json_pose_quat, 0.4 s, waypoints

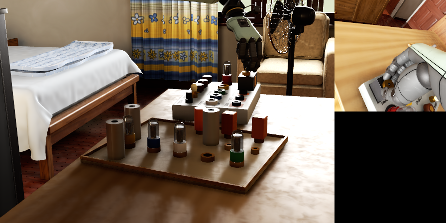R 681 358 112, 0 0 -100, 56 -83 1, 15, tips 20 38 148, 31 72 149, 8 74 149, -13 52 68. Camera 911 -1252 433, -29 91 -28, 95 30 -2
{"arm": {"position": [0.681, 0.358, 0.112], "rotation": [0.002, 0.957, 0.292, 0.002], "gripper": 0.015, "thumb": [0.020, 0.038, 0.148], "index": [0.031, 0.072, 0.149], "middle": [0.008, 0.074, 0.149], "ring": [-0.013, 0.052, 0.068]}}

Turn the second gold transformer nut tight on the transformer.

{"arm": {"position": [0.681, 0.357, 0.113], "rotation": [0.002, 0.933, 0.361, 0.001], "gripper": 0.018, "thumb": [0.020, 0.037, 0.148], "index": [0.031, 0.073, 0.149], "middle": [0.008, 0.075, 0.149], "ring": [-0.013, 0.051, 0.068]}}
